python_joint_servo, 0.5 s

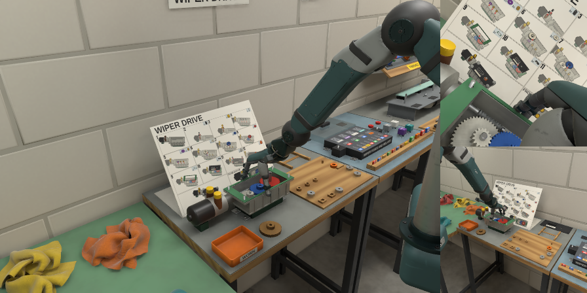R joints -76 47 98 -4 11, 196 616 935, -10 7 -99, 39 92 2, 96, tips 15 -11 123, 21 104 125, 4 103 125. Torso joints 721. Base. Camera -602 230 1472, 77 49 -41, 52 -85 -4
arm.servo_j([-1.320, 0.824, 1.711, -0.072, 0.186])
arm.gripper.move(0.096)
arm.move_thumb(0.015, -0.011, 0.123)
arm.move_index(0.021, 0.104, 0.125)
arm.move_middle(0.004, 0.103, 0.125)
torso.move(0.721)
base.move(0.000, 0.000, 0.000)

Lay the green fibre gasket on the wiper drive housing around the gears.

arm.servo_j([-1.320, 0.824, 1.712, -0.072, 0.187])
arm.move_thumb(0.015, -0.018, 0.120)
arm.move_index(0.021, 0.111, 0.121)
arm.move_middle(0.004, 0.112, 0.122)
